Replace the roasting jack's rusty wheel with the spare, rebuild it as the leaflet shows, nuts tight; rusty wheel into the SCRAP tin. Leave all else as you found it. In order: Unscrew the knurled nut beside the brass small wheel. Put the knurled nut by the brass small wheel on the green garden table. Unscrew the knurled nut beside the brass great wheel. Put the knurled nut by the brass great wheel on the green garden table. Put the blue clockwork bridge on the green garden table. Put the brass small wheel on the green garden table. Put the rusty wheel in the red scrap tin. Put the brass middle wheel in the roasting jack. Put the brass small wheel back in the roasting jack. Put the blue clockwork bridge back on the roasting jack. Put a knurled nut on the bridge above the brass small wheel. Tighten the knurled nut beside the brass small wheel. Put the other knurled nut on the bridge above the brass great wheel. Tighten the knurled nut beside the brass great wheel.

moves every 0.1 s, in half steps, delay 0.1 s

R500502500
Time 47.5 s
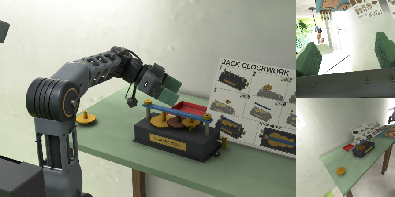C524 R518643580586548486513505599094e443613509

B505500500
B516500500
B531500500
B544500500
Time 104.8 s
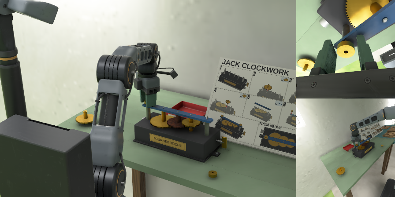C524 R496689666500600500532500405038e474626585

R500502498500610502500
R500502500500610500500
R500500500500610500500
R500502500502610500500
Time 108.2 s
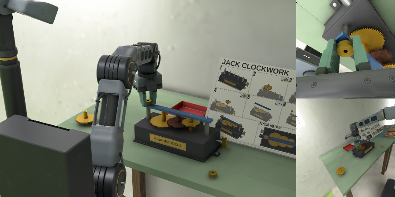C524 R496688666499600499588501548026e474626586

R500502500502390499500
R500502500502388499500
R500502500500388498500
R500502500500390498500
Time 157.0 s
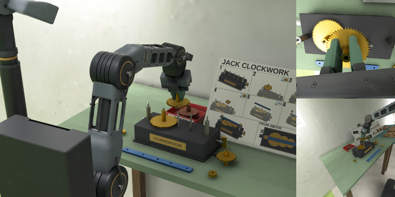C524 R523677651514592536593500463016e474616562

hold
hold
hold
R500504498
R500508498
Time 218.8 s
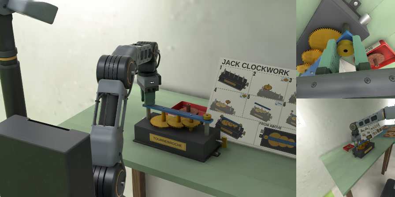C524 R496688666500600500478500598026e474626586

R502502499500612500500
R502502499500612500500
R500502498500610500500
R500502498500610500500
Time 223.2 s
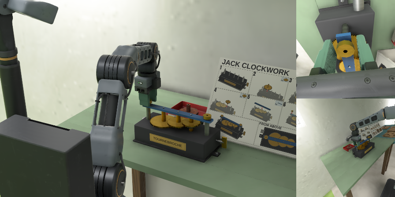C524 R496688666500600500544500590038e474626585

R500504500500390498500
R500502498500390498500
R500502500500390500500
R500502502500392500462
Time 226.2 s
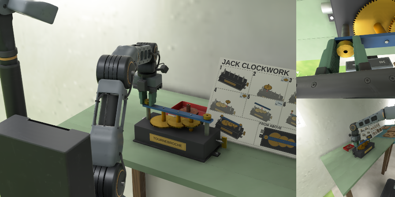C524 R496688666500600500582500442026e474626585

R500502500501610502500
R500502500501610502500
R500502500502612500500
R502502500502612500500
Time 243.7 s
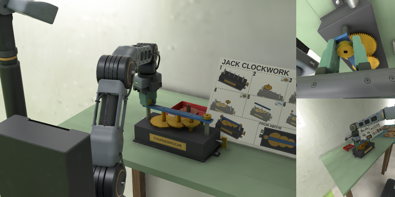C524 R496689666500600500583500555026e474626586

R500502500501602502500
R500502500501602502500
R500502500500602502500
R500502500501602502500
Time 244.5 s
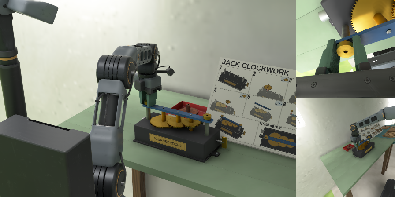C524 R496689666500600500563499422026e474626586

R500502500502552500500
R500502500502552500500
R500502500502550500500
R500502500502550500500
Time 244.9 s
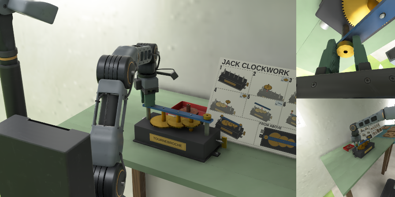C524 R496689666500600499527499404026e474626586

R500502500502552500500
R500502500502552500500
R500502500502552500500
R500502500502552500500
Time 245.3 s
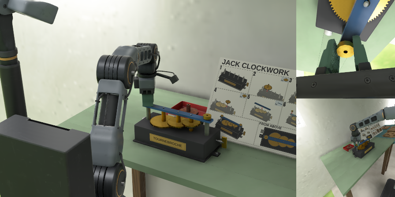C524 R496689666500600499490499401026e474626586

R500502500502550500500
R500502500502540500500
R500502500500494500500
hold
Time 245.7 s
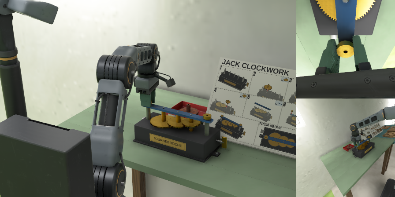C524 R496689666500600500458500409026e474626585

hold
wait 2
R500502500500496500518
hold
hold
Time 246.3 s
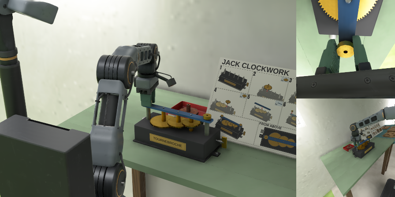C524 R496689666500600500465500406026e474626586

hold
hold
hold
R500500500
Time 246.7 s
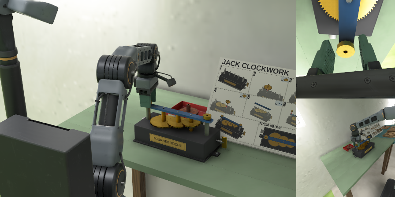C524 R496689666500600500466500406044e474626586

R500482498
R499460496502500499500
R494440480513500495500
R490428465527500492500
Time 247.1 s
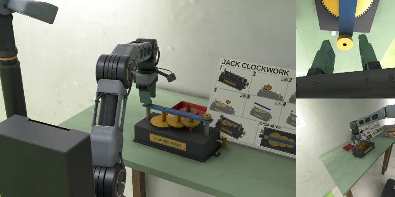C524 R495683665501600502466502406044e474625584

R486424452535500492500
R485428447537500490500
R486438445535500490500
R484448445530500493500
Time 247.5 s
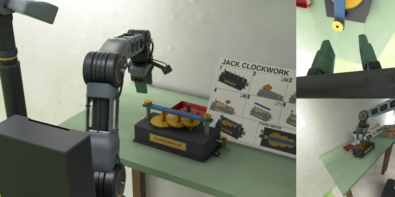C524 R493667654508596528467529410044e468616563

R489468458519500496500
R494488474
R496500489
R499502496500500500500
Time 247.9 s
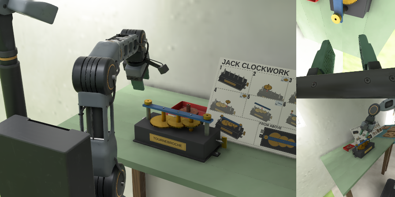C524 R490661646510591539468540414044e464613546

hold
hold
hold
hold
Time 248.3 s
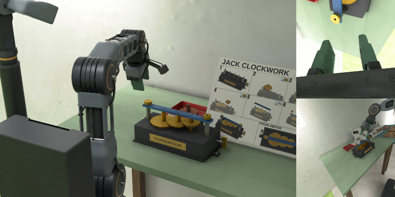C524 R490661646510591539468541414044e464613545

hold
hold
hold
hold
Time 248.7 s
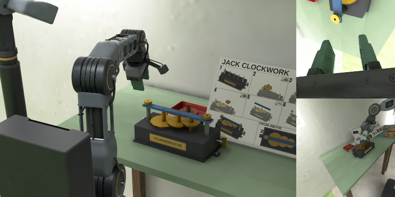C524 R490661646510591539468540414044e464613545

done
